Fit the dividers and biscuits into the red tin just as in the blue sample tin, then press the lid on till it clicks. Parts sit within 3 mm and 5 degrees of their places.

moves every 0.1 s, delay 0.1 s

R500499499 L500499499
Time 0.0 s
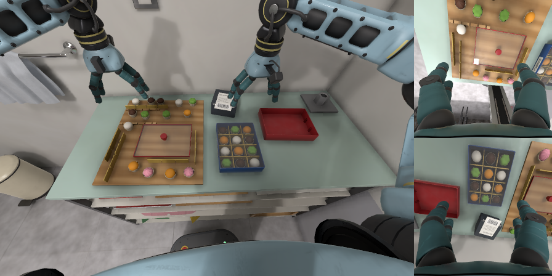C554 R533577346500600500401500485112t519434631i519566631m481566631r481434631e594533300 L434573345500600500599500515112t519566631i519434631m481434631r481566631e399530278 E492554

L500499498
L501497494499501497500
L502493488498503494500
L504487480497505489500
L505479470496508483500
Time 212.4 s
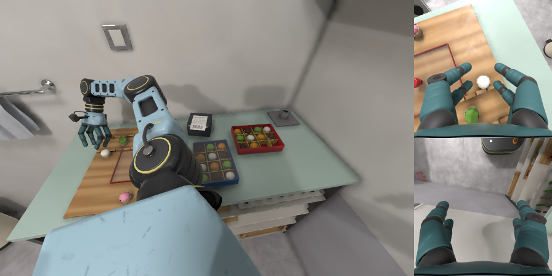C545 R618580222500600500464500593112t519434631i519566631m481566631r481434631e586536153 L381615358487584447403500525037t519527631i519473631m481473631r481528631e454556350 E570544

L498520500i500497500
L498528500
L498530500
L499528499
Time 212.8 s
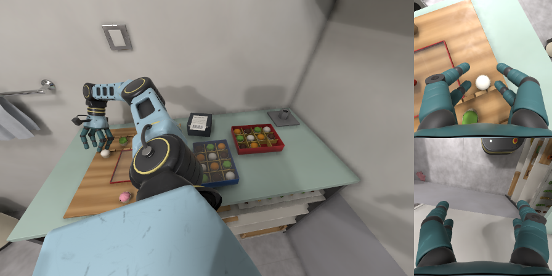C545 R618580222500600500464500593112t519434631i519566631m481566631r481434631e586536153 L381621358487584447403500525044t519531631i519470631m481470631r481530631e452557348 E570544

L499519499
L500511499
hold
L499501499
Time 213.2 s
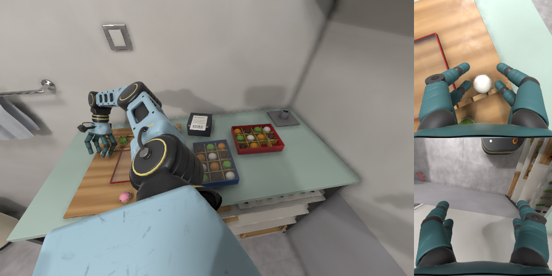C545 R618580221500600500464500593112t519434631i519566631m481566631r481434631e587536153 L381628358487584447403500524044t519531631i519470631m481470631r481530631e449560347 E570544

hold
hold
hold
Lt500488500i500512500m500511500r500488500
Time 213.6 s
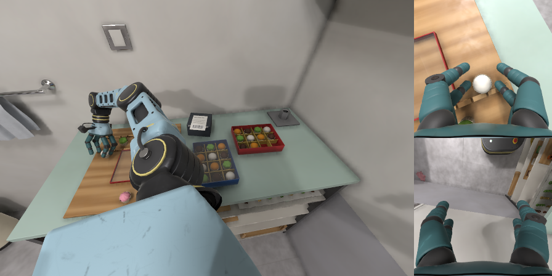C545 R618580222500600500464500593112t519434631i519566631m481566631r481434631e586536153 L381629359487584447403500524044t519531631i519470631m481470631r481530631e449560347 E570544

L500500499
Lt500488500i500512500m500511500r500487500
Lt500501500i500501500m500501500r500497499
Lt500500499i500503498m500506498r500492497
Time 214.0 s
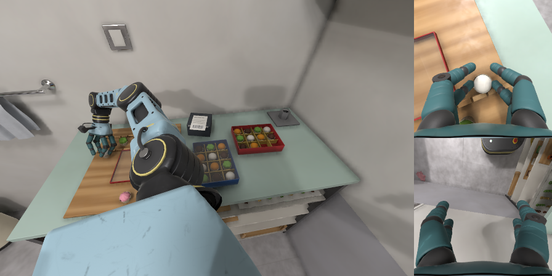C545 R618580222500600500464500593112t519434631i519566631m481566631r481434631e586536153 L381629359487584447403500525021t519518631i519481631m481476632r481524632e449560347 E570544

Lm500507498
L500497498i500503498m500507498r500492497
L500492499m500507498
L500481499
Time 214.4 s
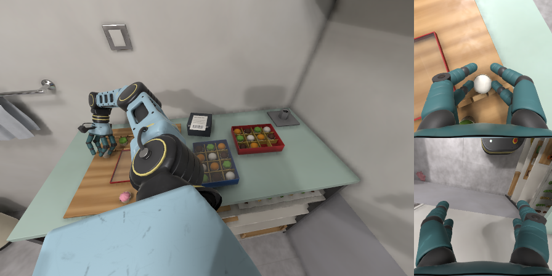C545 R618580222500600500464500593112t519434631i519566631m481566631r481434631e587536153 L381628359487584447403500525020t519520630i519483629m481476631r481523631e449560347 E570544

L501469499
L509462499500498500500
L520461500500496500500
L540469502500493500500
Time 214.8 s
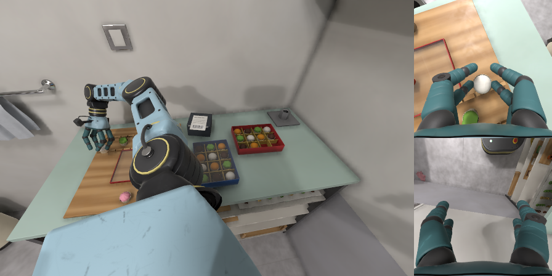C545 R618580221500600500464500593112t519434631i519566631m481566631r481434631e587536153 L383619359487584448403500524020t519519630i519483629m481475631r481523631e453557349 E570544

L558478504499489500500
L573486505499487500500
L581490506499485499500
L584493506499485499500
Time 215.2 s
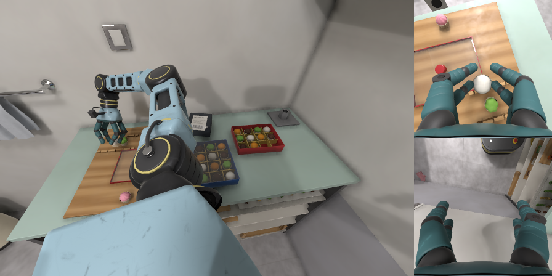C545 R618580222500600500464500593112t519434631i519566631m481566631r481434631e586536153 L401612361492584447401499512020t519519630i519483629m481475631r481523631e469550354 E570544

L584493506499484499500
L585494506499484499500
L586495506499484499500
L585496506499484499500
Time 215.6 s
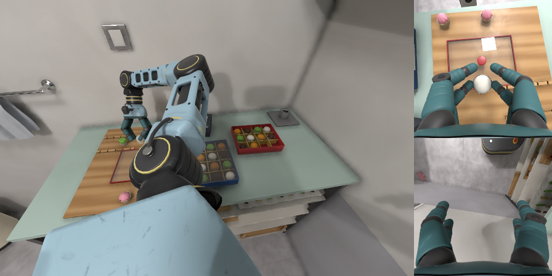C545 R618580221500600500464500593112t519434631i519566631m481566631r481434631e586536153 L429610363501584446400499495020t519519630i519483629m481475631r481523631e489544354 E570544

L584496506499484498500
L585497506499484498500
L585498506499484498500
L585499506500484499500
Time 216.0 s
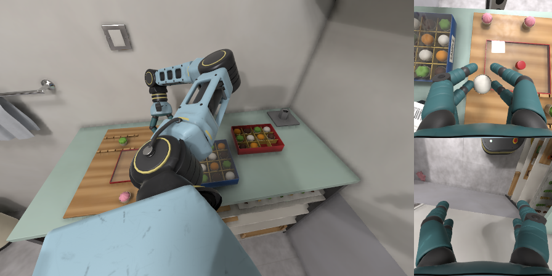C545 R618580221500600500464500593112t519434631i519566631m481566631r481434631e586536153 L458609366511584447403499478020t519519630i519483629m481475631r481523631e505540350 E570544

L584499505500484499500
L585500505500484499500
L586501505499484498500
L585502506499484498500
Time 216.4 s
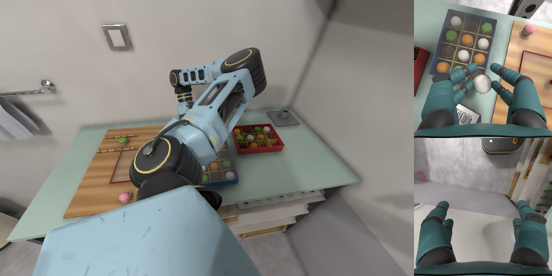C545 R618580221500600500464500593112t519434631i519566631m481566631r481434631e586536153 L486609369520585450408499461020t519519630i519483629m481475631r481523631e519537342 E570544

L585503506500484498500
L585504506500484499500
L586504506500484499500e520496478
L585505506500484499500
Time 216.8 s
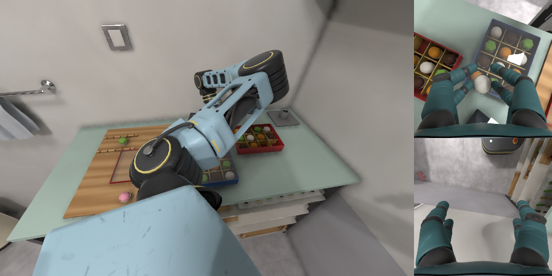C545 R618580221500600500464500593112t519434631i519566631m481566631r481434631e586536153 L514610372529584454416499446020t519519630i519483629m481475631r481523631e528536334 E570544

L585505506500484499500
L585506506501484499500
L585507506501484498500
L579508505501485498500
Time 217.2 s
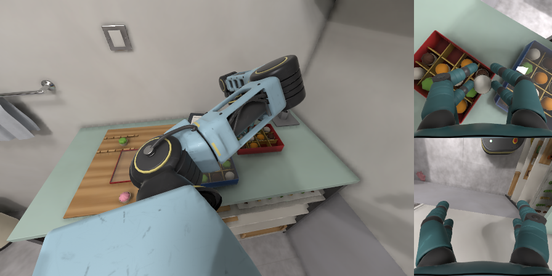C545 R618580221500600500464500593112t519434631i519566631m481566631r481434631e586536153 L542613375536584460427499432020t519519630i519483629m481475631r481523631e534537328 E570544

L569509504500487498500
L550511503500490499500
L531512502
L515510501501496499500
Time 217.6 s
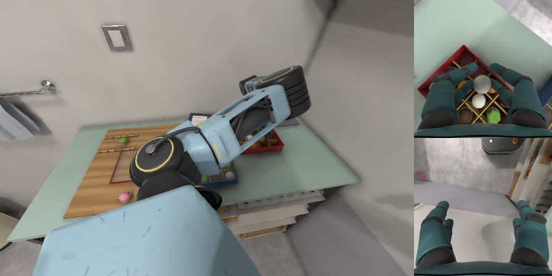C545 R618580221500600500464500593112t519434631i519566631m481566631r481434631e585536153 L563617377541584465437499423020t519519630i519483629m481475631r481523631e537541325 E570544

L506507500
hold
hold
hold
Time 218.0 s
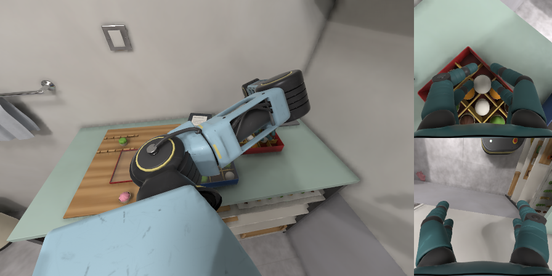C545 R618580221500600500464500593112t519434631i519566631m481566631r481434631e586536153 L566619377542584466438500421020t519519630i519483629m481475631r481523631e537543325 E570544

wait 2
L500501499
L501503498
L502509497500500499500
L504515496
L505520495
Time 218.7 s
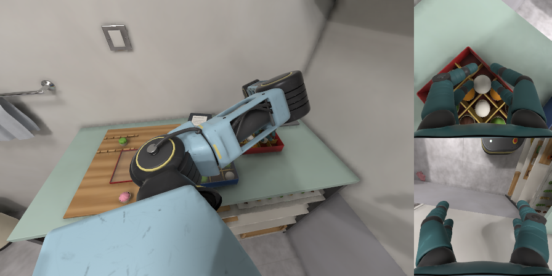C545 R618580221500600500464500593112t519434631i519566631m481566631r481434631e586536153 L567620377543584467438500421020t519519630i519483629m481475631r481523631e538543325 E570544

L505521494
L504517495
L502512496
L501506498
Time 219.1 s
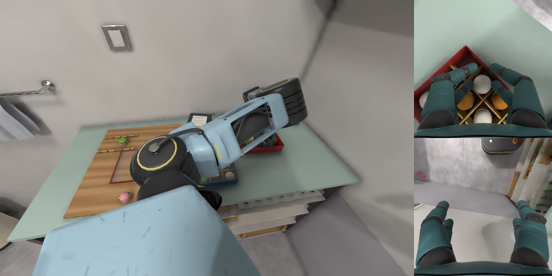C545 R618580221500600500464500593112t519434631i519566631m481566631r481434631e586536153 L568627375543584466438500421020t519519630i519483629m481475631r481523631e538547325 E570544

L500503499
hold
hold
hold
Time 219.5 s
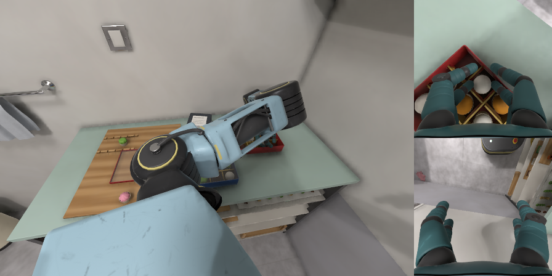C545 R618580221500600500464500593112t519434631i519566631m481566631r481434631e586536153 L569629375543584466438500421020t519519630i519483629m481475631r481523631e538548325 E570544

hold
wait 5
L499500498t500501500i500499500m500506498r500494498
L498501498t500504500i500495501m500503499r500499499
Lt500507501i500491502m500499500r500503500
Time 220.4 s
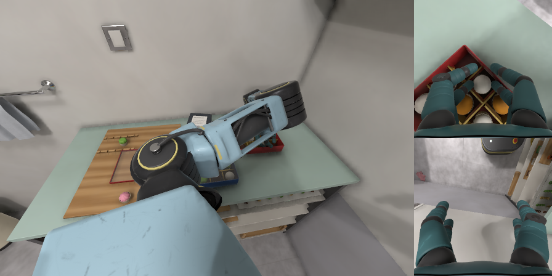C545 R618580221500600500464500593112t519434631i519566631m481566631r481434631e586536153 L569629375543584467438500421020t519520630i519483629m481475631r481523631e538548325 E570544

Li500490502m500498500r500504500
Lt500504501m500498500r500504501
Lm500498500r500505501
L498497499
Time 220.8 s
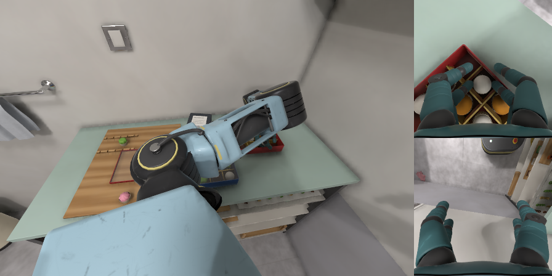C545 R618580221500600500464500593112t519434631i519566631m481566631r481434631e586536153 L569630375543584467438500421035t519526631i519474631m481474631r481524630e538548325 E570544

L497494500m500497500r500506501
L495486501
L492477503r500506501
L486467504500498500500m500500501r500505501
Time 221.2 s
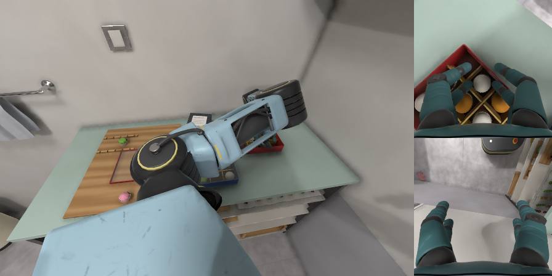C545 R618580221500600500464500593112t519434631i519566631m481566631r481434631e585536152 L568628375543584467438500421037t519527631i519473631m481472631r481526631e538547325 E570544

L478462504500496500500m500501500r500501500
L461465504500492500500r500498500
L444473503500487500500
L427482502500483500500
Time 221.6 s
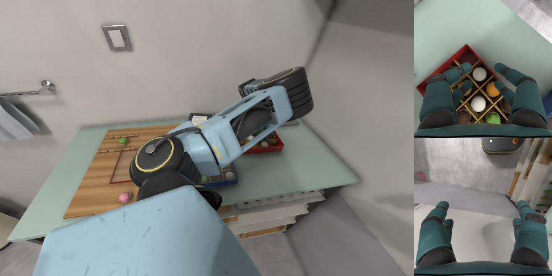C545 R618580221500600500464500593112t519434631i519566631m481566631r481434631e585536153 L561617377545584469442501419038t519527631i519473631m481472631r481529632e538540324 E570544

L417487502499480500500
L414490502499480500500
L413491502499479501500
L412492502499479501500
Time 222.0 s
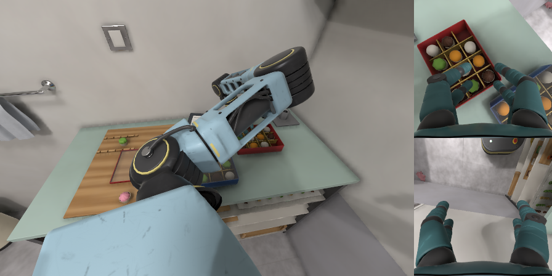C545 R618580221500600500464500593112t519434631i519566631m481566631r481434631e586536153 L537612378551583479460501408038t519527631i519473631m481473631r481528632e534532325 E570544

L412493501500479501500
L412494501500479501500
L413495501500479501500
L412495501499479501500
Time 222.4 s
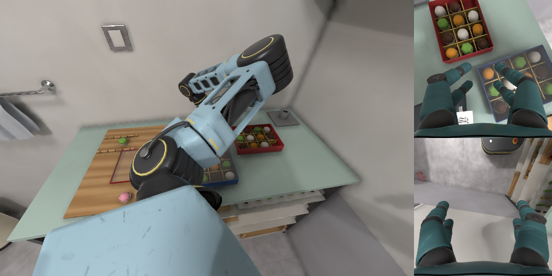C545 R618580221500600500464500593112t519434631i519566631m481566631r481434631e586536153 L508609379554584492484501401038t519527631i519473631m481473631r481528632e525529334 E570544

L411496502500479500500
L410498502500478500500
L410499502500478501500
L411500501500478501500
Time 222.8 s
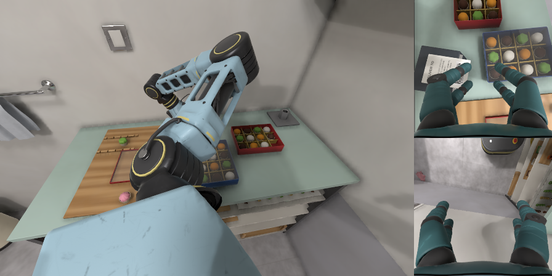C545 R618580221500600500464500593112t519434631i519566631m481566631r481434631e586536153 L480608379555583505508501400038t519527631i519473631m481473631r481528632e511531345 E570544

L412501501500479501500
L412502501500479501500
L411502501500478501500
L412503501500478501500
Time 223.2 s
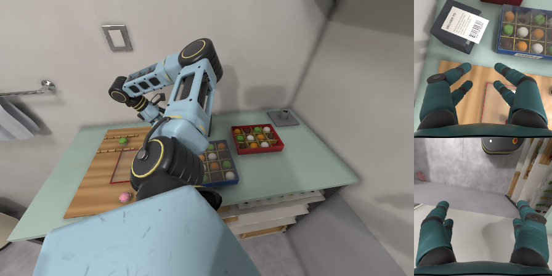C545 R618580222500600500464500593112t519434631i519566631m481566631r481434631e586536153 L451608380552583517532500405038t519527631i519473631m481473631r481528632e491536352 E570544

L413504501501478501500
L413505501501478501500
L414506501501478501500
L422508500501480501500
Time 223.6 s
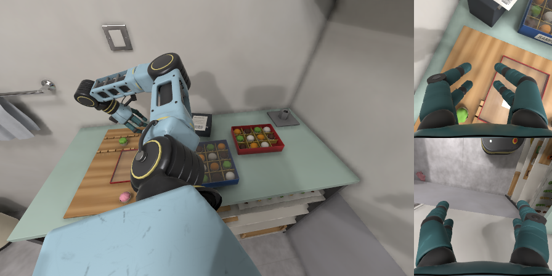C545 R618580221500600500464500593112t519434631i519566631m481566631r481434631e586536153 L422609381547584529554499416038t519527631i519473631m481473631r481528632e470545354 E570544

L433510500501483501500
L454512500501488501500
L472512499501492501500
L487509499
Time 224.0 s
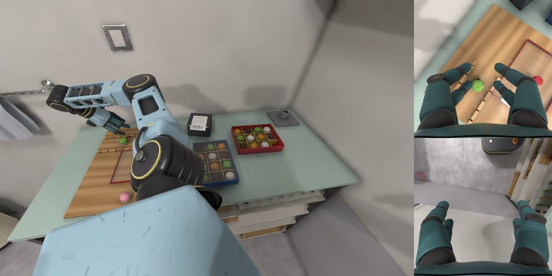C545 R618580222500600500464500593112t519434631i519566631m481566631r481434631e587536153 L400612382540584537569499428038t519527631i519473631m481473631r481528632e452556349 E570544

L494506499
hold
hold
hold
